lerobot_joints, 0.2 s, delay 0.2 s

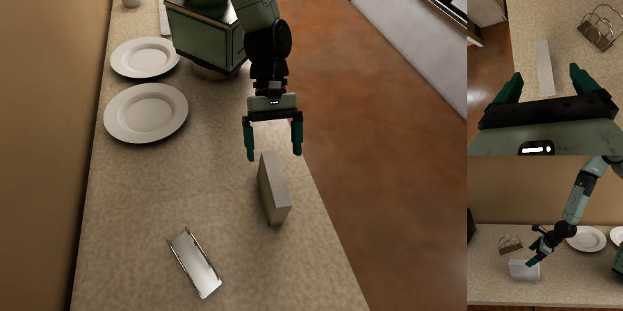R joints -32 47 28 114 -136 31 -47, 369 426 171, 50 45 -74, 67 -74 0, 94. Camera 680 519 615, -47 -30 -83, -55 83 1
{"j1.pos": -32.2, "j2.pos": 47.4, "j3.pos": 27.8, "j4.pos": 113.7, "j5.pos": -135.5, "j6.pos": 30.9, "j7.pos": -47.2, "grip.pos": 100}

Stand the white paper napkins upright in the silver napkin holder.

{"j1.pos": -32.5, "j2.pos": 50.1, "j3.pos": 28.1, "j4.pos": 112.9, "j5.pos": -137.1, "j6.pos": 32.7, "j7.pos": -46.1, "grip.pos": 100}
